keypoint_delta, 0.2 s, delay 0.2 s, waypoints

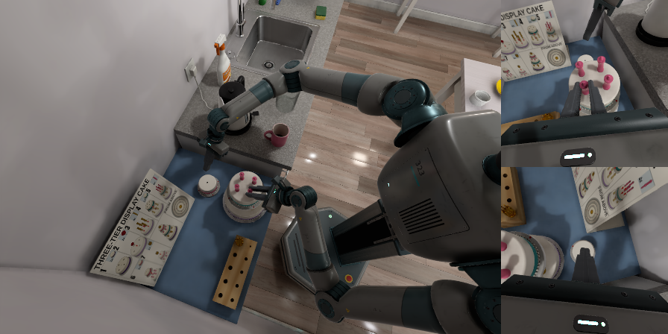R -173 988 453, -28 90 -34, -77 0 64, 0. L 21 946 327, -65 69 32, 44 0 90, 18. Base. Camera 1196, 2 91 42, 100 -2 0

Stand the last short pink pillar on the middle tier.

R499515500561499448438499552 L504490498512501528486501470 B500501500
